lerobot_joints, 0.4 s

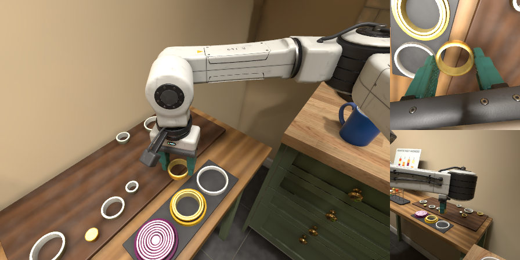R joints 54 88 -94 108 -94 86 -74, 751 -1 73, 0 0 -100, 79 61 0, 55. Torso joints 386. Base. Camera 507 143 461, 56 -45 -69, -63 -78 0
{"j1.pos": 54.5, "j2.pos": 87.8, "j3.pos": -94.4, "j4.pos": 107.6, "j5.pos": -93.5, "j6.pos": 86.4, "j7.pos": -74.2, "grip.pos": 58, "t1.pos": 385.7, "forward.pos": 0.0, "left.pos": 0.0, "turn_left.pos": 0.0}

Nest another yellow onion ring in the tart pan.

{"j1.pos": 55.5, "j2.pos": 87.3, "j3.pos": -95.4, "j4.pos": 117.6, "j5.pos": -94.7, "j6.pos": 86.4, "j7.pos": -82.8, "grip.pos": 55, "t1.pos": 384.8, "forward.pos": 0.2, "left.pos": 0.0, "turn_left.pos": 0.0}
